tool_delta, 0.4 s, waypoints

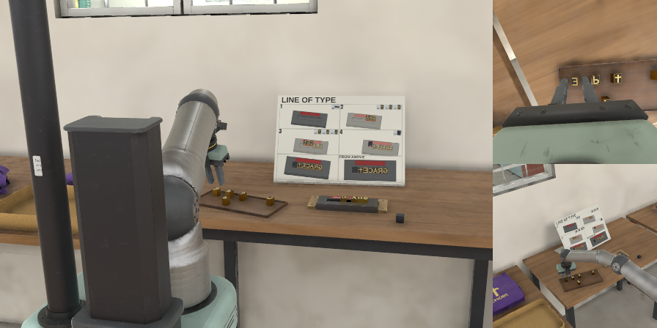R -107 552 1776, 17 94 29, 86 0 -50, 28. Base. Camera 608, -1 27 96, 100 3 0

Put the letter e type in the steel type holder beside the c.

R492500521500501500500 B500500500
